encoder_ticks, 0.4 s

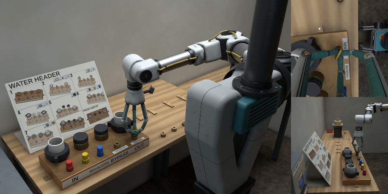R joints 83 42 -98 115 79 -81 -70, 518 -130 81, 0 0 -100, -81 58 0, 5, tips 0 -10 199, 5 6 199, -7 7 197. Torso joints 414. Base. Camera -284 510 787, 67 -58 -47, -65 -76 1
2996,2527,930,3358,2950,1130,1251,5,0,-10,199,5,6,199,-7,7,197,414,0,0,2048

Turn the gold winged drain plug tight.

2966,2527,967,3355,2935,1105,1921,0,0,0,195,-7,-7,193,-5,-2,195,414,0,0,2048
